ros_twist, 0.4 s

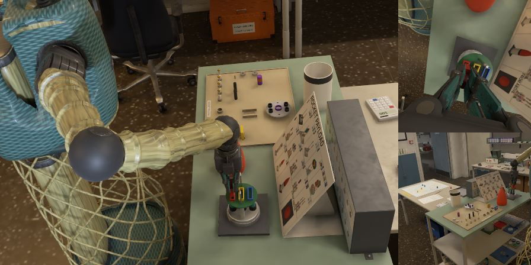R 520 -435 172, -1 0 -100, 98 -20 -1, 9. Base. Camera 419 -1479 1349, 2 74 -67, 98 -14 -13

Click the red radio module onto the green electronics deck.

twist: {linear: {x: -0.002, y: 0.001, z: -0.016}, angular: {x: 0.00, y: 0.00, z: 0.00}}
gripper: {position: 0.000}
cmd_vel: {linear: {x: 0.000, y: 0.000}, angular: {z: 0.000}}
